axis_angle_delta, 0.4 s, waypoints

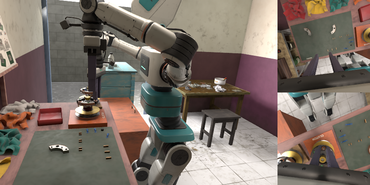R 392 -45 1002, 0 0 -100, 45 89 0, 22. L 406 371 1177, 0 0 -100, 0 -100 0, 44. Base. Camera 390 1071 1368, -20 -94 -29, -98 19 7

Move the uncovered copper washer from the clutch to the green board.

right position: 0.0 0.1 -1.5; rotation: 0.18 0.06 -0.98 0.4
left position: 0.0 0.0 0.0
base: 0.0 0.0 0.0
